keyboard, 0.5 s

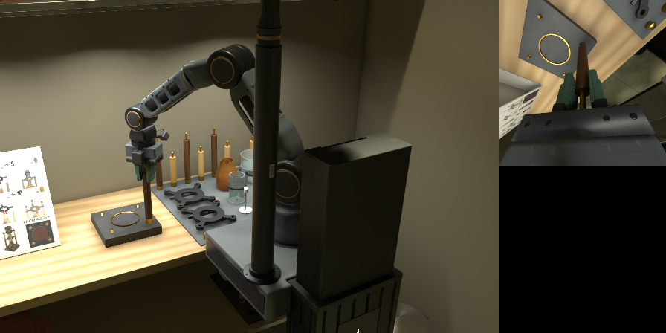R -298 684 1439, 0 100 0, 96 0 -28, 21. Base. Camera 880, 1 41 91, 100 -2 0

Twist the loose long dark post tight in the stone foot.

> a1 e62 x6
